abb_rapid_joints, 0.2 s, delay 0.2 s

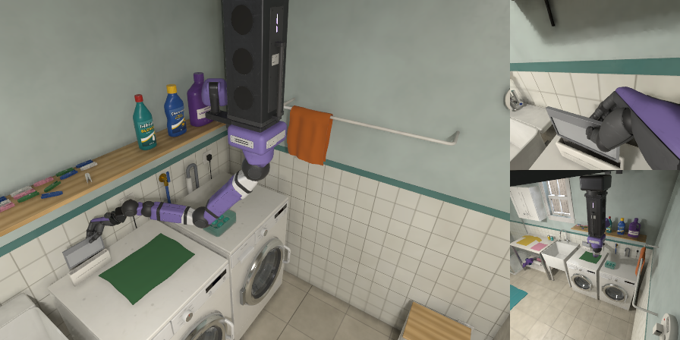R joints -30 35 70 -19 -46 62, 593 464 1031, 1 71 -71, 100 6 7, 3, tips 15 39 121, 21 58 121, 4 56 122, -12 55 118, -27 55 107. Torso joints 588. Base. Camera -622 898 2027, 49 -70 -51, -82 -57 0
MoveAbsJ [-29.8,35.0,70.4,-18.6,-46.3,61.7], vmax, fine, tool0;
g_MoveTo 3.0;
Set_thumb [15.2,38.9,121.5];
Set_index [20.5,57.8,121.4];
Set_middle [4.4,55.9,122.3];
Set_ring [-12.4,54.8,118.3];
Set_little [-27.3,55.3,107.2];
Set_torso [587.8];
Set_base [0.0,0.0,0.0];

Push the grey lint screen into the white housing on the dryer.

MoveAbsJ [-29.1,36.8,64.7,-18.2,-42.6,60.2], vmax, fine, tool0;
g_MoveTo 0.0;
Set_thumb [15.0,52.8,115.6];
Set_index [20.2,50.5,118.8];
Set_middle [4.9,47.3,118.0];
Set_little [-27.3,56.0,107.5];
Set_base [-0.2,0.0,0.0];
